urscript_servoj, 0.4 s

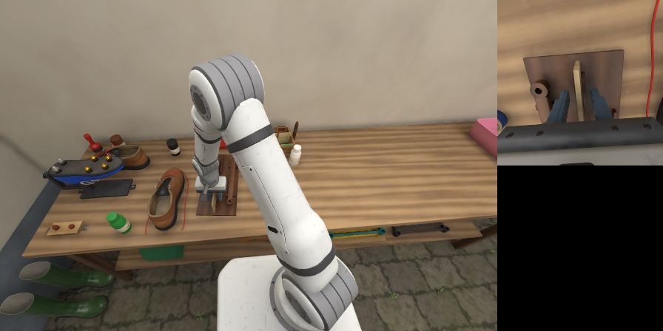R joints -33 39 119 -1 22 40, 440 247 41, 1 -1 -100, 9 100 -1, 34. Torso joints 484. Base. Head -5 50. Camera 1 144 761, 64 -6 -77, -9 -100 0
servoj([-0.5804, 0.6738, 2.0854, -0.0210, 0.3810, 0.6897])
rq_move(176)
set_torso([0.484])
set_base([0.000, 0.000, 0.0000])
set_head([-0.0859, 0.8735])

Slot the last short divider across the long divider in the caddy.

servoj([-0.5803, 0.6747, 2.0845, -0.0209, 0.3812, 0.6895])
rq_move(254)
